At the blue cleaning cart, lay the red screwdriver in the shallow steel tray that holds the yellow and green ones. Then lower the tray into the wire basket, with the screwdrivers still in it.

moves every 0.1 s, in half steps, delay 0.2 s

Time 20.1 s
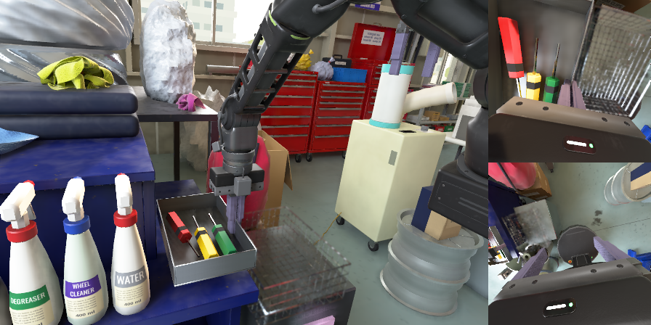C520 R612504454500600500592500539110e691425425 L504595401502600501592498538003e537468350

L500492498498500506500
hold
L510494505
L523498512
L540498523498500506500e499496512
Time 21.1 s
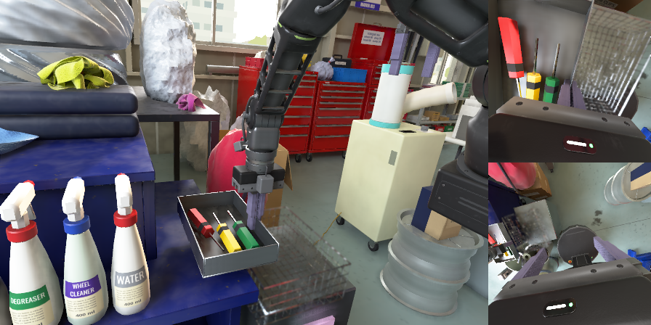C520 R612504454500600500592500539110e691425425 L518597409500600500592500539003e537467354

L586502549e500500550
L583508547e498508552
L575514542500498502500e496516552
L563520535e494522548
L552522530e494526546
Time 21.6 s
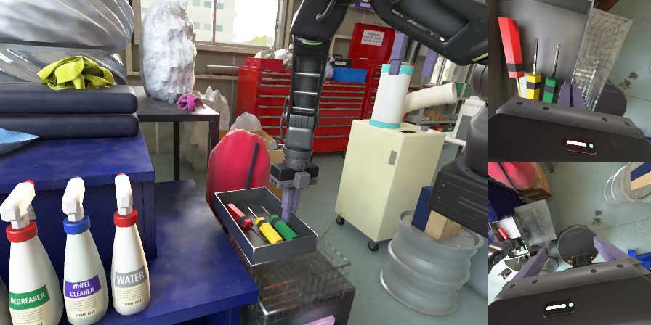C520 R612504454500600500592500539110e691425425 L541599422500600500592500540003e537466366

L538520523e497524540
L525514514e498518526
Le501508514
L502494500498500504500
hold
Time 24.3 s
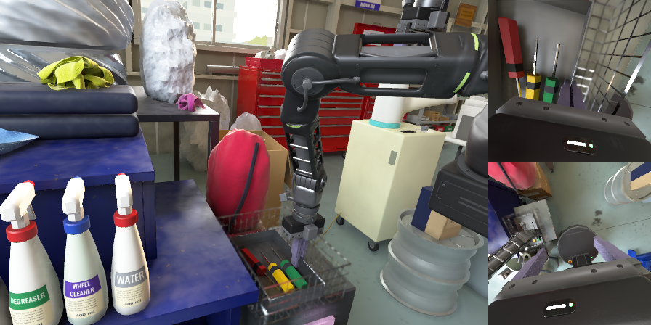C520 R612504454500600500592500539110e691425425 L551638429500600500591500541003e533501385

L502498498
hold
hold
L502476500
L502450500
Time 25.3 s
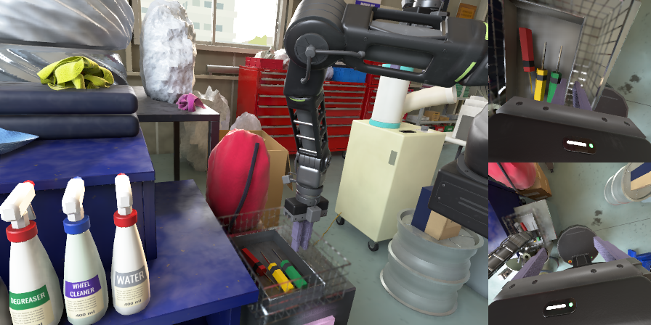C520 R612504454500600500592500539110e691425425 L551622429500600500591500541018e533488382

L502408500
L502416500
L502430500e518452475
L502460498
L502486498
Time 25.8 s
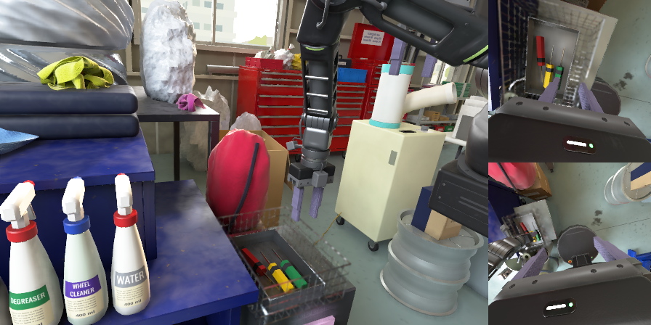C520 R612504454500600500592500539110e691425425 L551598429500600500591500541050e537467376

hold
hold
hold
hold
hold
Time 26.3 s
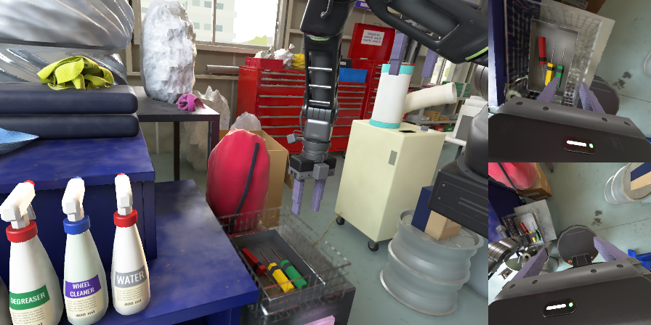C520 R612504454500600500592500539110e691425425 L551595429500600500591500541050e538464373

hold
hold
hold
hold
hold
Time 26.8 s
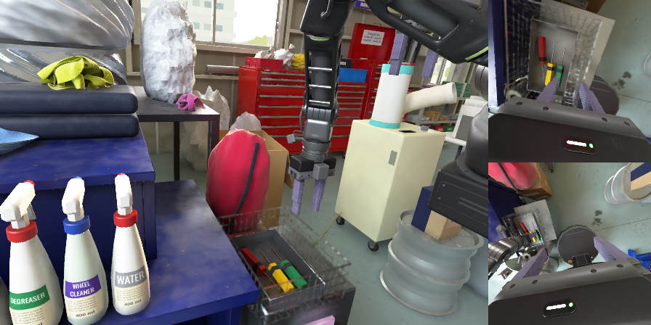C520 R612504454500600500592500539110e691425425 L551595429500600500591500541050e538464373

done
